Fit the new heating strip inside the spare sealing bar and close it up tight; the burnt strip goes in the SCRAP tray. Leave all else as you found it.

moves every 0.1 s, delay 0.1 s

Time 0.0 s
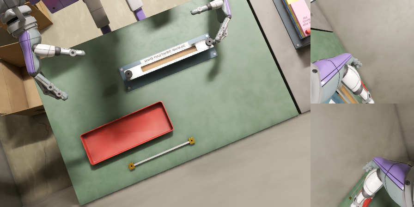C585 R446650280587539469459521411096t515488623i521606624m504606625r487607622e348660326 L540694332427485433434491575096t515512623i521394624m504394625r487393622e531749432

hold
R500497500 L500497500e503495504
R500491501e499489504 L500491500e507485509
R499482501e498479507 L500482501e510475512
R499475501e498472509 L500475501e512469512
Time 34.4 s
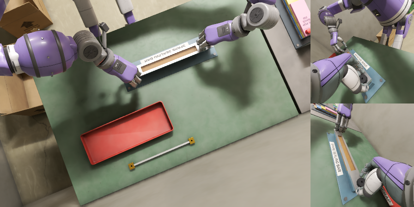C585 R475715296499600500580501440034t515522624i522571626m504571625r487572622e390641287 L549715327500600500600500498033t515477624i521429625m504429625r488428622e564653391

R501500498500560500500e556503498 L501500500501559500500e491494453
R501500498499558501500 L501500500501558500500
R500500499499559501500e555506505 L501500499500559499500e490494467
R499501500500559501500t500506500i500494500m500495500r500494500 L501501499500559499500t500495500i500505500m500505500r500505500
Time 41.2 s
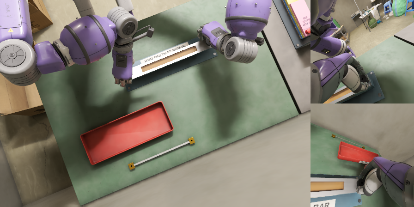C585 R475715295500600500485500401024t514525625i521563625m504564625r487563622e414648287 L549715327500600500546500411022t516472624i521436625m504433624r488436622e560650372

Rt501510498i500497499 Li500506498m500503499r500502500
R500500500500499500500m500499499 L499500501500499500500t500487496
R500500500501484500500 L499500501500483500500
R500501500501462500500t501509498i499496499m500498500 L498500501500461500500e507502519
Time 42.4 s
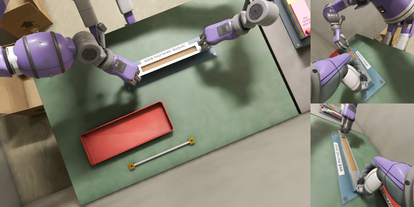C585 R475715296499600500597501474019t516529624i521563625m504565625r487560622e382641288 L548715327500600500593500536020t515471623i521436624m504434624r488438622e565655405

R500500498500466499500e496507499 L500499498499466500500
R500500497500466500500e497522496 L500500498499466500500
R500500497500465500500 L500500498500466500500e496507525
R500500498500460499500 L501500498500461500500
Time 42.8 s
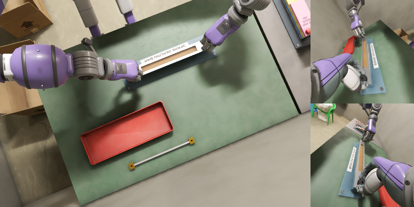C585 R475715296499600500598501522020t516529624i521563625m504564624r487560622e382647287 L548715327500600500565500576020t515471623i521436624m504435624r488438622e563659417

R501500498501457499500 L501500498500457500500
R500500498501454499500 L501500498500455500500
R501500498501454500500t497513496i500491497m501496499 L501500498500455500500
R501500499500455500500e539511496 L502500498500455500500t502487497m500504499
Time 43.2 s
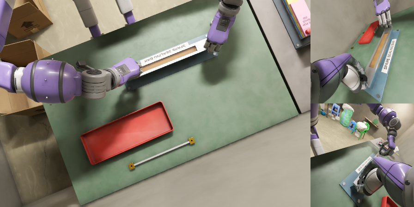C585 R474715296500600500568500574020t516529624i521563625m504565624r487560622e391657285 L548715327500600501511499599020t515470623i521436624m504434624r488438622e562660424

R501499499500452500500 L502500498500452500500
R501499499500450499500e548503500 L503500498500450500500e507490475
R502500499501448500500 L503500498500448500500
R502500499500445500500e551499507 L503500499500445499500
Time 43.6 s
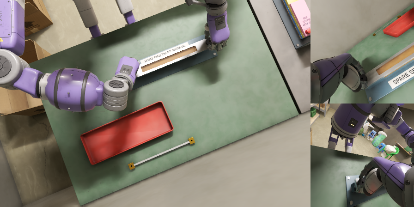C585 R474715296500600500506500600020t515529624i521563625m504565625r487560622e408659285 L548715326499600500446499584020t516471624i521436624m504435624r488438622e564657414

R502500499500443500500 L503500499500443499500e503479437
R502499500500441500500e544493511 L503500500500442499500
R502499501500457500500e529490509 L503500500500457499500
R502499501500479501500 L502500501501479499500
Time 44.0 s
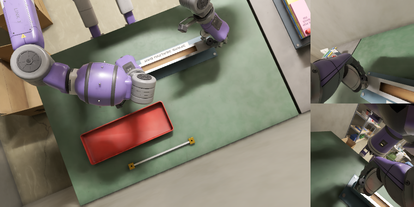C585 R474715295500600500434500575020t514529624i521562625m504565625r487560622e424657289 L548715326500600499403500522020t517471624i521436624m504435624r488438622e564650392

hold
R501501502t501513496i499493498 Lt499486496
hold
R501499502 L502499501
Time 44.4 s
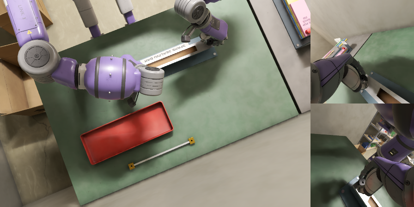C585 R474715295499600500427500569020t514529624i521562625m505565625r487560622e425656289 L549715326500600499401501513020t516471624i521436624m504435624r488438622e564649390

R501496502 L502497501
R501496502 L502497501
R501497501 Lt500488497i500506499
Lt500493498i500504499m501503499
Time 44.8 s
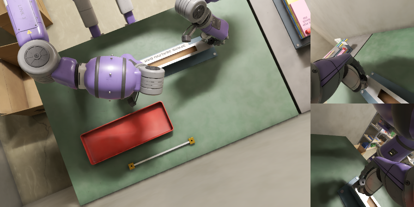C585 R474714295499600500427500569020t513529624i521562625m504565625r487560622e425656289 L549714326501600500401501513020t515470624i521436624m504434625r488438622e564649391

Rt502513497i500492498
hold
R500495501 L500496501t501492498i499504499
R499489502e498490500 L501490501
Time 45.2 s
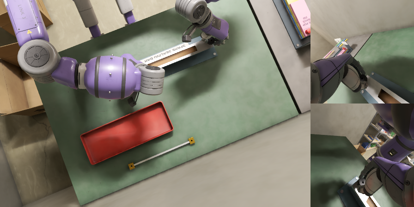C585 R474714295499600500427499569020t514529624i521562625m504565625r487560622e425655289 L549714326500600500401500513020t515470624i521436624m505434625r488438622e564649391

R498488504500509499500e492482499 L503488501500508501500
R496492507500521500500e484488496 L505491502500520500500
R495496509500531500500e475496493 L507495503500530500500
R494500512501537500500t503513496 L508499504500535500500
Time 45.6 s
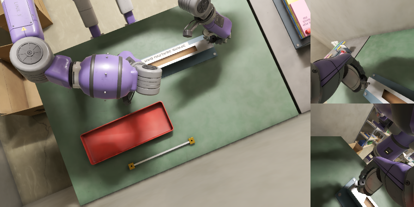C585 R473710297499600500442500581020t514529624i521562625m504565625r487560622e419651288 L550710327500600500405500531021t515470624i521435625m505434625r488438622e565651401

R495498513500538500500 L509498504499536500500t501490497i500506499m500504499
R494500514501538500500 L509500505500537500500t501488497
R494500513500538500500 L509500505500538500500i500507498m500505498
R494500513500539500500e457497498 L510500505500539500500
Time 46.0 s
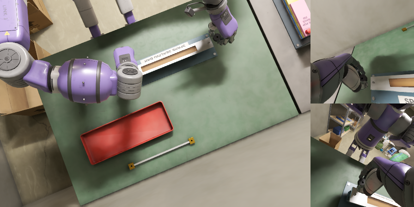C585 R471709303499600500492500600020t515529624i521563625m504565625r487560622e403652285 L554709328500600500433500574020t515470624i521435625m504434625r488438622e563658420

R494500513500539499500e458492501 L510500505500537500500t501487497i499509498m500507498r500502500
R494501513501539499500e459491503 L510500505500537500500t501487496
R495501512501538499500e461491505 L509500504500538500500
R495502510500538500500e466488507 L510501504500538500500e498503504
